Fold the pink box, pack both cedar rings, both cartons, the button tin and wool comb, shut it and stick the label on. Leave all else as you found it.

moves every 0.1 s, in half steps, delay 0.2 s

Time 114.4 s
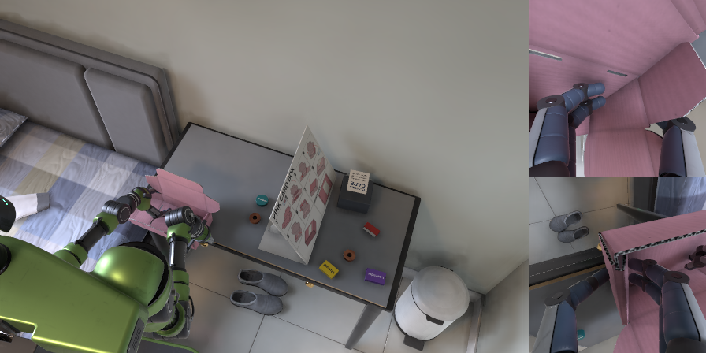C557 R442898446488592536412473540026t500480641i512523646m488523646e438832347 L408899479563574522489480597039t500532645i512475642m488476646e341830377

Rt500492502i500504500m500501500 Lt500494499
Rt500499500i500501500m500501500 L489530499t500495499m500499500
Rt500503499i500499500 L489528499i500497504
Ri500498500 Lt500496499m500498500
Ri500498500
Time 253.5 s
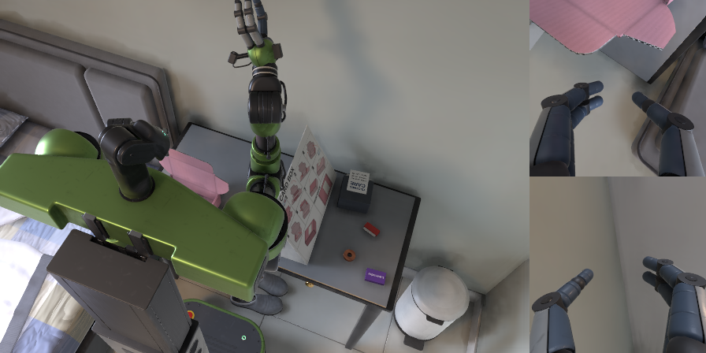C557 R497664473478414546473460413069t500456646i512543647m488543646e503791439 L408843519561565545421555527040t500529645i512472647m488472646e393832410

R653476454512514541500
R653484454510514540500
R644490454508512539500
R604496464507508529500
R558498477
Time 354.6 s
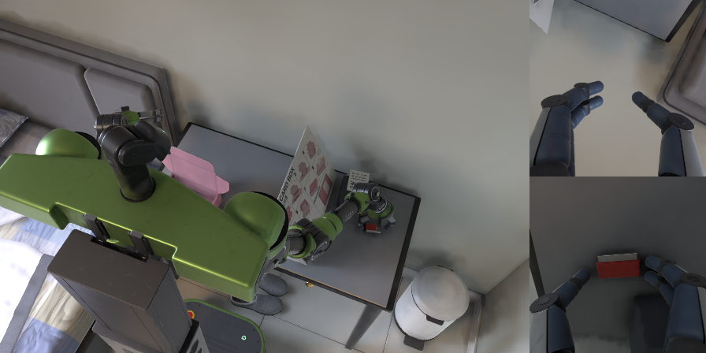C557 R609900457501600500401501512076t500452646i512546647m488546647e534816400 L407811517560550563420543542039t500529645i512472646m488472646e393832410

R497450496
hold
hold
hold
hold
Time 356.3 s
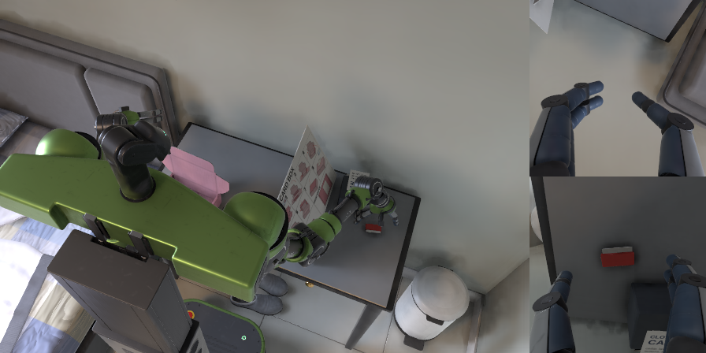C557 R608891457501600500401501512126t500425646i512574647m488574647e532818398 L407811517560550563420543542039t500529645i512472646m488472646e393832410

R454530447552552501500t500511499i500489499m500490499
R455520461558558502500t500511500i500489500m500490500
R468504480559560505500t500512500i500489500m500489500
R477496496560562508500t500512500i500488500m500488500
R488488505559562510500t500511498i500489497m500489499
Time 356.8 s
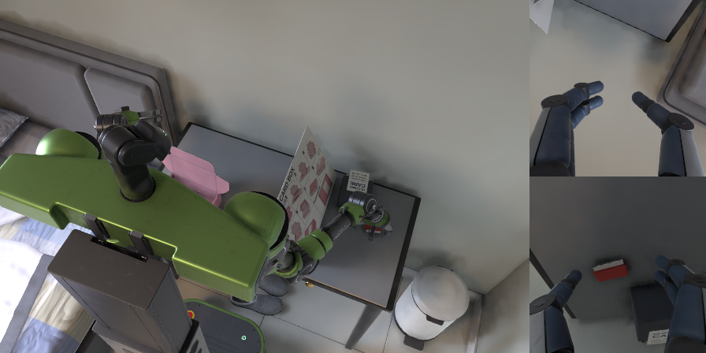C557 R603895451502598519405496531103t500439646i512559647m488560647e522826385 L408811517560550563420543542039t500529645i512472646m488472646e393832410

R494482511558562511500t500512493i500488493m500489494
R504474514558562511500t500513487i500487486m500488488
R511470513557562513500t500512486i500489487m500487485
R518470512556564515500t500505499i500497499m500496499
R525468514555564517500t500501497i500499497m500499497
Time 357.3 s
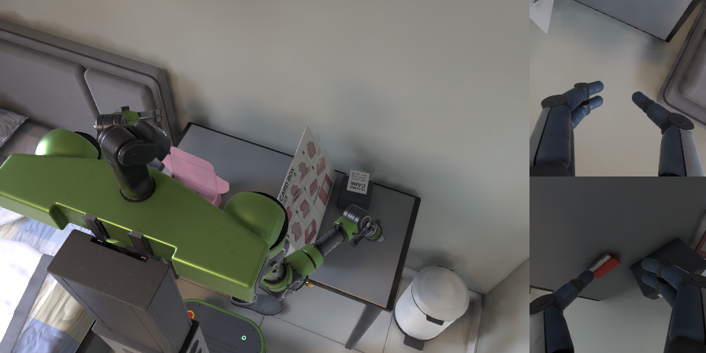C557 R600893452515581556429469564060t500461639i512537640m488539641e514830376 L407811517560550563420543542039t500529645i512472646m488472646e393832410

R529470514554564518500t500503499i500498499m500498499
R533470511554564518500t500511493i500491495m500491495
R537472507553564520500t500500499i500501500m500501500
R539472503552566522500t500506496i500495496m500495496
R543474501551566524500t500495500i500503499m500502498
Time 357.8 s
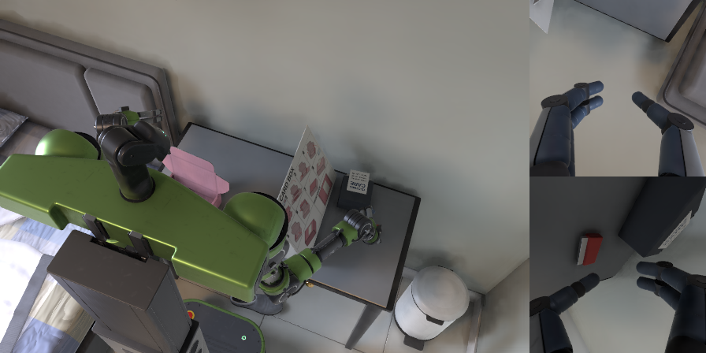C557 R605886456536559572465437570043t500470631i512530632m488530633e512830374 L407811517560550563420543542039t500529645i512472646m488472646e393832410

R544476499550566525500
R544482495547566526500
R543486492546566528500t500498500
R543490489545566530500
R541494488544566531500
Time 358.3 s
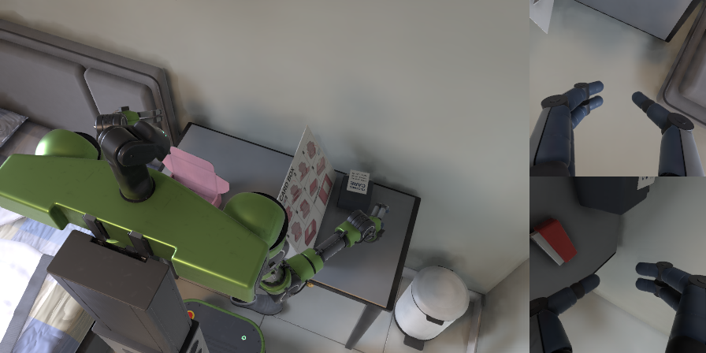C557 R615881456561542567506413549045t500468630i512530630m488530631e514830375 L407811517560550563420543542039t500529645i512472646m488472646e393832410

R538498485543568533500
R535502483541568534500
R530506482541568534500
R526510482540566536500
R520512484539566537500
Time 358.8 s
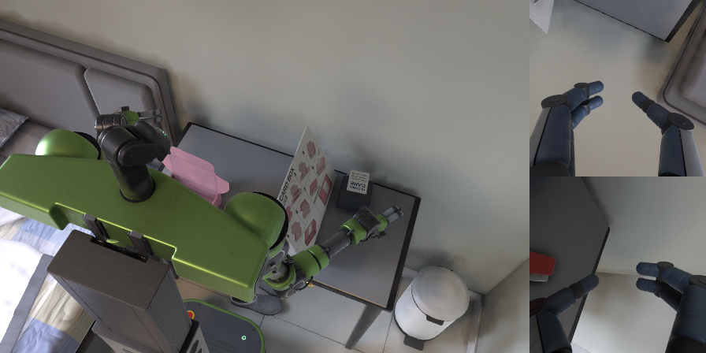C557 R623880454578540549537408515046t500468630i512531631m488531631e518829378 L407811517560550563420543542039t500529645i512472646m488472646e393832410

R514516483538566539500
R509518484537566541500
R503522486534566542500
R497522489533566543500
R490522492532566545500
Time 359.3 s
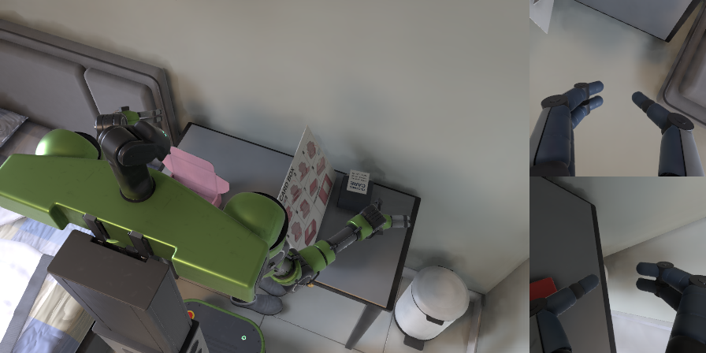C557 R628884450583553520556425464046t500468630i512531631m488531631e523827381 L407811517560550563420543542039t500529645i512472646m488472646e393832410

R483522498531566547500
R479522500531564547500
R473520503530564549500
R467516507529564550500
R462514511527564551500
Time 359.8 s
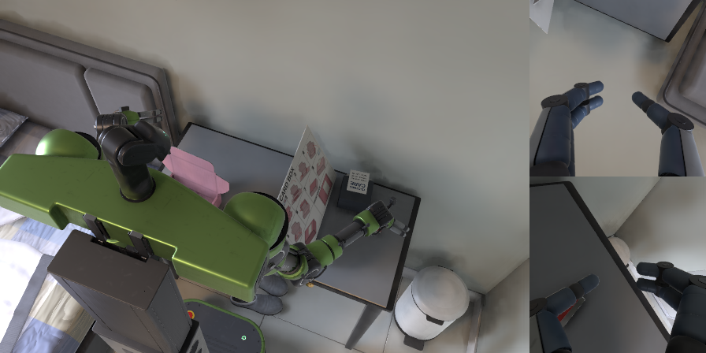C557 R626889448567574499549455426046t500468630i512531631m488531631e529824385 L407811517560550563420543542039t500529645i512472646m488472646e393832410

R457510515527562551500
R453508520526562553500
R452502524525562555500
R449498527525560555500
R451494528523558554500
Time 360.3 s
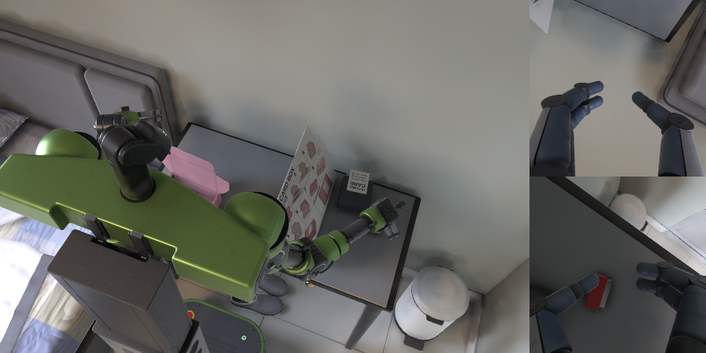C557 R618893450535593492521484404046t500468630i512531631m488531631e533821388 L407811517560550563420543542039t500529645i512472646m488472646e393832410

R462494520517542539500
R478494511
hold
hold
hold
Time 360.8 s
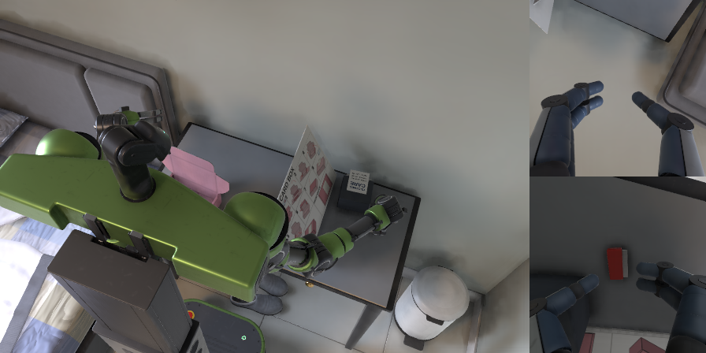C557 R609893455502600499489499401046t500468630i512531631m488531631e536819389 L408811517560550563420543542039t500529645i512472646m488472646e393832410

R498498499
R496508500500502500500
R493528501500504500500
R491544500500506500500
R491550500
R494546499
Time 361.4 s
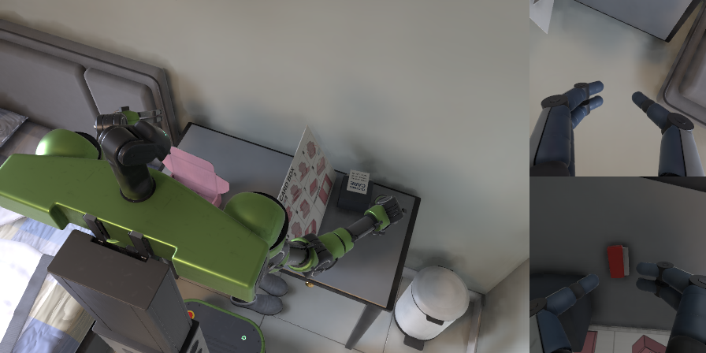C557 R608894456501600500487500401046t500468630i512531631m488531631e536819390 L407811517560550563420543542039t500529645i512472646m488472646e393832410

R496542498
R498532499
hold
hold
R498500499
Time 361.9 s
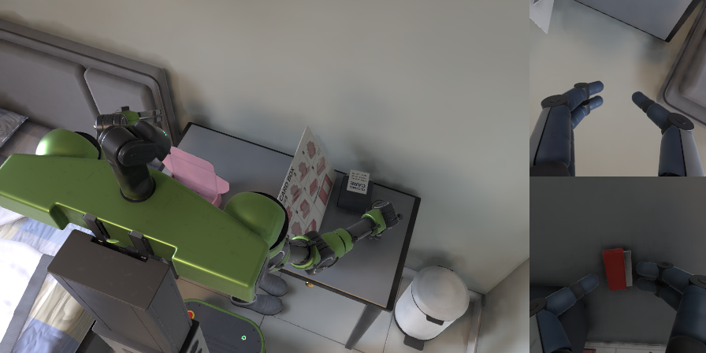C557 R607903456501600499486499401046t500468630i512531631m488531631e538817391 L408811517560550563420543542039t500529645i512472646m488472646e393832410

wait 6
R498498499
R498500499
hold
R498500499
R498500499
